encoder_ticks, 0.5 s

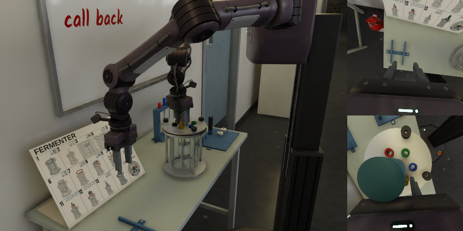R joints 95 -3 -130 89 -57 10 126, 393 -2 250, -8 -11 -99, -82 57 0, 26. L joints 88 43 -124 71 -55 9 -76, 537 349 239, 0 0 -100, -29 -96 0, 44. Torso joints 940. Base. Camera 252 1108 691, 15 -93 -34, -99 -15 -2
3127,2013,574,3062,1404,2161,3482,26,3046,2541,638,2855,1419,2153,1184,44,940,0,0,2048

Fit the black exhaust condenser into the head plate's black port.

3186,2100,587,3051,1377,2212,3397,42,3045,2539,638,2852,1419,2153,1185,44,941,0,0,2048
